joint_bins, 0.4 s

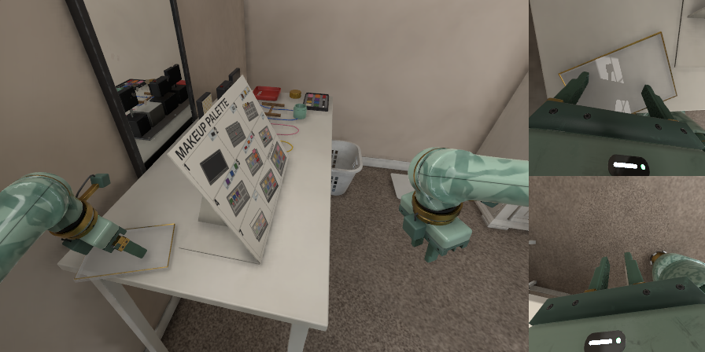R joints 107 76 -106 121 109 -110 -7, 427 -412 55, -2 -27 -96, -100 1 2, 28. L joints 59 31 -37 92 86 -109 -149, 617 198 26, 27 -22 -94, -64 -77 0, 94. Torso joints 204. Base. Camera 211 -22 488, 76 -19 -62, -25 -97 0

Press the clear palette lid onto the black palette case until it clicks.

128 128 128 128 128 128 128 64 125 133 129 136 134 127 122 219 128 128 128 128
